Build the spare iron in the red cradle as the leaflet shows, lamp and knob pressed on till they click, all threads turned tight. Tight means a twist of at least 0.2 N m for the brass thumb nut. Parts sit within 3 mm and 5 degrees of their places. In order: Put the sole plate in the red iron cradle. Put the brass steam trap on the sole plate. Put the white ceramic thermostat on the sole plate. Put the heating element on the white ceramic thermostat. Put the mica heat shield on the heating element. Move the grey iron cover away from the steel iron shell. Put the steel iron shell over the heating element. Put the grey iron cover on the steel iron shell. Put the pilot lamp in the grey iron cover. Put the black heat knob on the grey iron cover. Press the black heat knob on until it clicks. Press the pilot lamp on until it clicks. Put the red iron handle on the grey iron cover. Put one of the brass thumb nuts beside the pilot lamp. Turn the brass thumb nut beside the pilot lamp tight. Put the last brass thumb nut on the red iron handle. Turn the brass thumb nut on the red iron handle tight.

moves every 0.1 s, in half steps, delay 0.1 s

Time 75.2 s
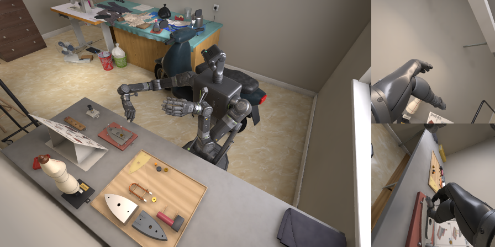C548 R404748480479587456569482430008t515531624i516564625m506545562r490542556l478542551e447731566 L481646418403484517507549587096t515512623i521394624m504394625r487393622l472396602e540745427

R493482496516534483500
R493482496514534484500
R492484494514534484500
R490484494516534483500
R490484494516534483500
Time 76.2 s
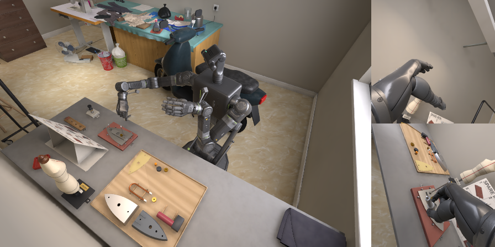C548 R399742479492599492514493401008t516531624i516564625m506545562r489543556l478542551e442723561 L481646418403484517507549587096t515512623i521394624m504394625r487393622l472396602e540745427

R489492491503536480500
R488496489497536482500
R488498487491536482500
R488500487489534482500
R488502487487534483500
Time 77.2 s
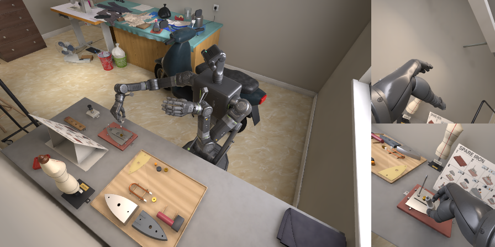C548 R393742473518596478454488412008t516531624i516564625m506545562r489543556l478542551e442726559 L481646418403484517507549587096t515512623i521394624m504394625r487393622l472396602e540745427

R490504486485536483500
R490504488485534483500
R490504488485534483500
R492504488485534483500
R492504486487534483500
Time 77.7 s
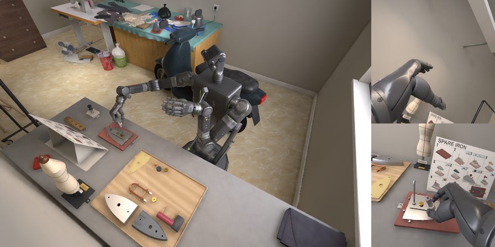C548 R390743469522589460428487432008t516531624i516564625m506545562r489543556l478542551e445729561 L481646418403484517507549587096t515512623i521394624m504394625r487393622l472396602e540745427

R490502486487534483500
R490504486485534483500
R492504486485536483500
R494504485484536482500
R492504488484536482500
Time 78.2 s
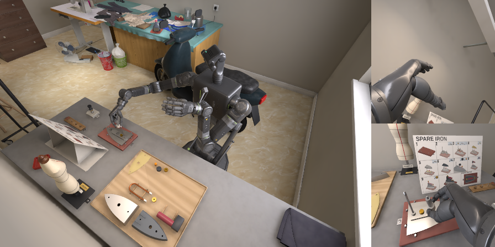C548 R388745464520580443410492457008t516531624i516564625m506545562r489543556l478542551e447734561 L481646418403484517507549587096t515512623i521394624m504394625r487393622l472396602e540745427

R492514488485534483500
R492528488487532485500
R497544488490524486500
R498552492494514493500
R499544498498506499500
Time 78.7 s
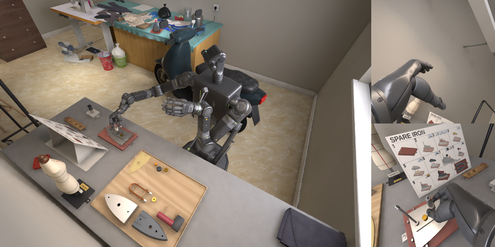C548 R385750461514570430402502483008t516531624i516564625m506545562r489543556l478542551e450741557 L481646418403484517507549587096t515512623i521394624m504394625r487393622l472396602e540745427

R502522499500502500500
R502502501
hold
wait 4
R502498501
R502502501501500502500
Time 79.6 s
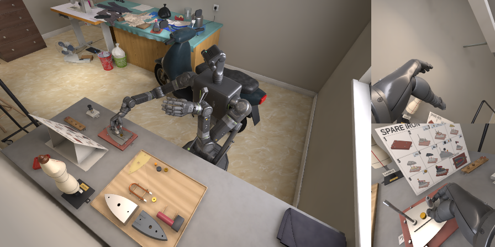C548 R385756461513569429401503485008t516531624i516564625m506545562r489543556l478542551e452743557 L481646418403484517507549587096t515512623i521394624m504394625r487393622l472396602e540745427

R501506504
R502510501
R502510501
R502510499
R502508499
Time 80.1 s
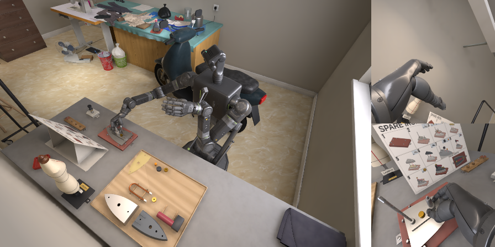C548 R385759461512569429401503486008t516531624i516564625m506545562r489543556l478542551e453744557 L481646418403484517507549587096t515512623i521394624m504394625r487393622l472396602e540745427

R504508499
R504508499
hold
hold
R502496499
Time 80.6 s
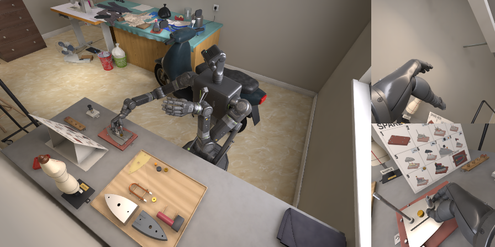C548 R385761461512569429401502485008t517531624i516564625m506545562r489543556l478542551e454745557 L481646418403484517507549587096t515512623i521394624m504394625r487393622l472396602e540745427

hold
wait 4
Rt500509497i500491497
Rt501500500i500499500
Rt500499500i500501500
Rt501499500i501502500
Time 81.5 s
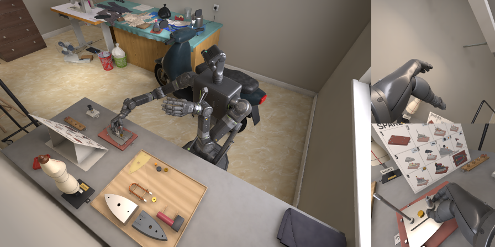C548 R385760461512569429401502485010t517530624i516564625m506545562r489543556l478542551e454745557 L481646418403484517507549587096t515512623i521394624m504394625r487393622l472396602e540745427

Rt500499500i500503500
Rt500498500i500503500
Rt499493500i499507501m500499504r500498503l501498502
Rt499494500i499508501m500499506r501497504l500499502
Rt499496500i499509501m500500507r500498507l501498505
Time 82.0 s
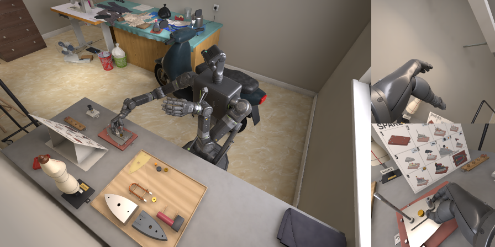C548 R385760461512569429401502485016t516525624i516567625m506544564r490542557l478541552e454745557 L481646418403484517507549587096t515512623i521394624m504394625r487393622l472396602e540745427

Rt499499500i499508500m500500506r500499505l500500504
Ri499506500m500500506l500499503
Rr500500502l500500502
Ri499503500r500500502
Rr500500502l501500502
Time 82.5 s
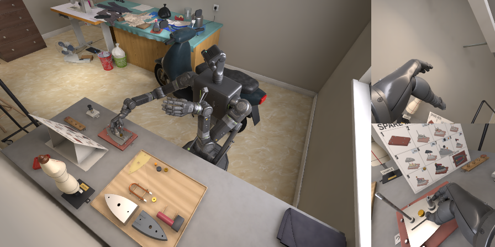C548 R385760461512569429401502485022t515522624i515575625m506544573r490540564l478540557e454745557 L481646418403484517507549587096t515512623i521394624m504394625r487393622l472396602e540745427

Ri499501500r500500502
hold
Ri499500500l500500501
hold
R502492499i499499500
R502482499
R502468499i499498500
R500456500i501497500
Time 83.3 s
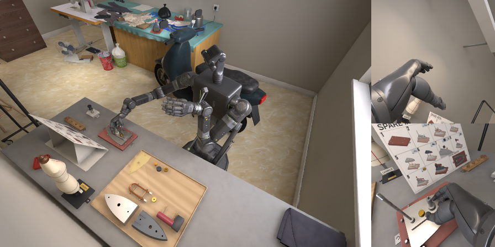C548 R384759461512569429401503486022t515522624i514575625m506544574r490540566l478539559e453744557 L481646418403484517507549587096t515512623i521394624m504394625r487393622l472396602e540745427

R500438500i501497500
R502424499
R502422499
R502436499
R502462501
